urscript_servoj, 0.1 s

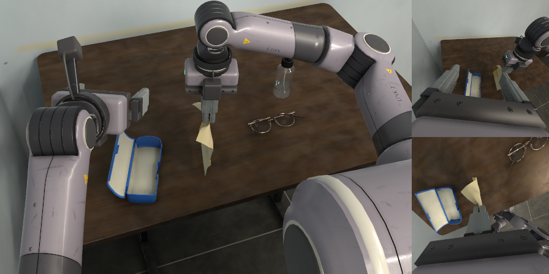R joints 95 64 -78 96 -86 105 95, 443 -377 151, 1 1 -100, -89 -46 -1, 2. L joints 92 -8 -59 59 -98 57 -6, 534 -201 305, 29 -82 -50, -94 -34 2, 92. Torso joints 222. Camera 185 225 790, 27 -62 -73, -90 -43 3
servoj([1.6583, 1.1196, -1.3665, 1.6715, -1.5013, 1.8347, 1.6532]) # right
rq_move(250) # right
servoj([1.6042, -0.1374, -1.0301, 1.0302, -1.7128, 0.9976, -0.1096]) # left
rq_move(6) # left
set_torso([0.222])

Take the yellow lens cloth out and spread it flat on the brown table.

servoj([1.6383, 1.2811, -1.3501, 1.7754, -1.4891, 1.8326, 1.5258]) # right
rq_move(246) # right
servoj([1.6042, -0.1373, -1.0305, 1.0300, -1.7136, 0.9975, -0.1091]) # left
